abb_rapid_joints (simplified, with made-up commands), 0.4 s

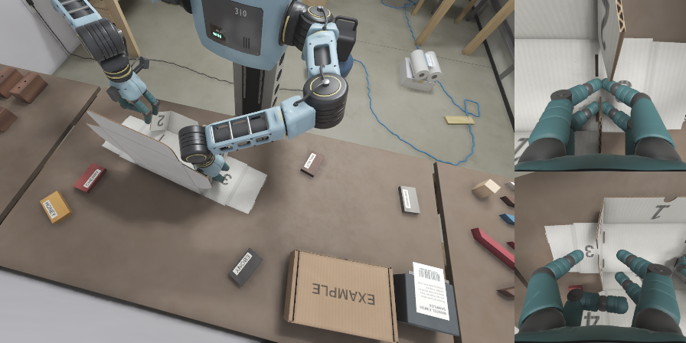R joints 104 41 -94 106 -79 92 155, 445 -129 942, 0 0 -100, -2 100 0, 44, tips 19 -30 131, 19 30 131, -19 30 131, -19 22 85. L joints 95 29 -107 85 -75 83 144, 474 121 826, -20 0 -98, -1 100 1, 0, tips 19 8 131, 19 -5 130, -19 -7 128, -19 7 128. Torso joints 609. Base. Camera 728 350 1489, -43 -15 -89, -43 90 6
T_ROB_R: MoveAbsJ [104.0,40.5,-94.3,106.4,-78.9,91.6,154.5], v10, fine, tool0;
T_ROB_R: g_MoveTo 43.7;
T_ROB_R: Set_thumb [18.9,-29.9,131.0];
T_ROB_R: Set_index [18.6,30.1,131.2];
T_ROB_R: Set_middle [-18.6,30.4,131.2];
T_ROB_R: Set_ring [-18.6,21.5,84.8];
T_ROB_L: MoveAbsJ [95.3,29.1,-106.8,85.2,-74.6,83.3,143.8], v10, fine, tool0;
T_ROB_L: g_MoveTo 0.0;
T_ROB_L: Set_thumb [19.0,8.2,130.7];
T_ROB_L: Set_index [18.6,-4.7,130.3];
T_ROB_L: Set_middle [-18.6,-6.8,128.0];
T_ROB_L: Set_ring [-18.6,6.8,128.4];
Set_torso [608.7];
Set_base [0.0,0.0,0.0];

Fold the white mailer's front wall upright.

T_ROB_R: MoveAbsJ [103.9,40.5,-94.3,106.2,-78.8,91.6,154.4], v10, fine, tool0;
T_ROB_R: g_MoveTo 43.8;
T_ROB_R: Set_thumb [18.4,-29.9,130.3];
T_ROB_R: Set_index [18.6,30.4,131.4];
T_ROB_R: Set_middle [-18.6,30.1,131.2];
T_ROB_R: Set_ring [-18.6,21.6,85.2];
T_ROB_L: MoveAbsJ [95.1,29.1,-106.7,85.0,-74.5,83.2,143.4], v10, fine, tool0;
T_ROB_L: g_MoveTo 43.2;
T_ROB_L: Set_thumb [19.0,42.3,134.3];
T_ROB_L: Set_index [18.6,-23.7,134.2];
T_ROB_L: Set_middle [-18.6,4.5,122.9];
T_ROB_L: Set_ring [-18.6,-5.2,124.4];
Set_base [0.0,0.1,0.0];
